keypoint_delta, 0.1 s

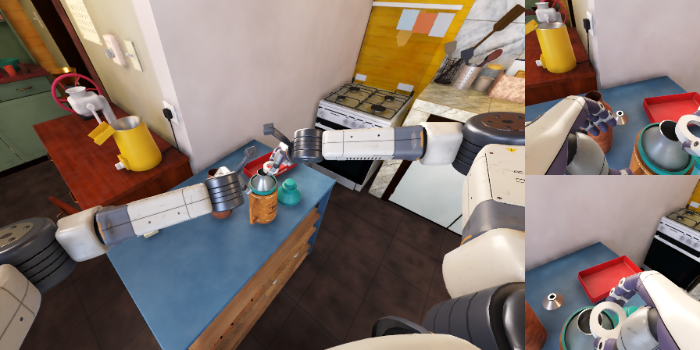R 31 448 524, -45 89 9, 23 2 97, 44, tips 16 17 125, 23 75 125, 7 76 125, -10 43 56, -22 42 51. L -69 461 454, 39 81 43, 72 2 -69, 60, tips 15 -9 124, 21 -84 126, 4 -84 125, -12 -85 122, -28 -87 109. Base. Head -21 43. Camera 1470, 0 68 73, 100 0 0

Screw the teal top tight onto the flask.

R482505503502501519496499489t504543484i498477494m499479493r500500500l501499501 L499500500504500497498500503t500500500i500500500m500500500r500500500l500501500 B500500500 E500500
